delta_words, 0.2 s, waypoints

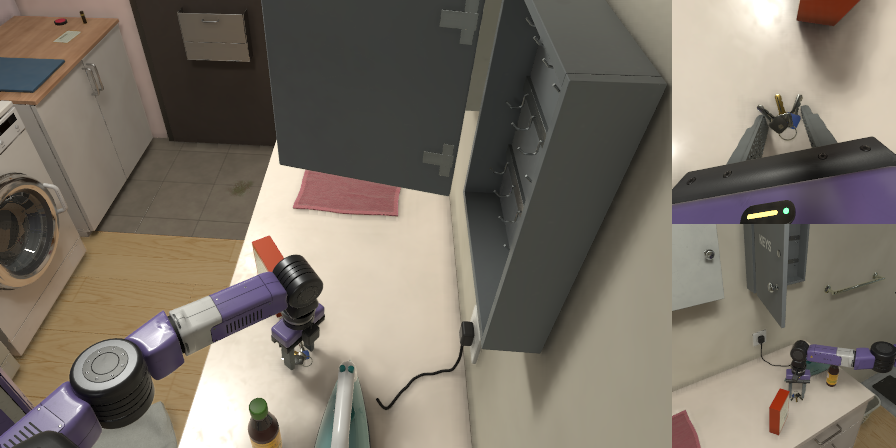R -95 987 621, -5 100 4, 66 0 75, 50. Camera 1850, -1 69 72, 100 1 0

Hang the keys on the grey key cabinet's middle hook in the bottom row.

R down 1 tipaway 0 close 40
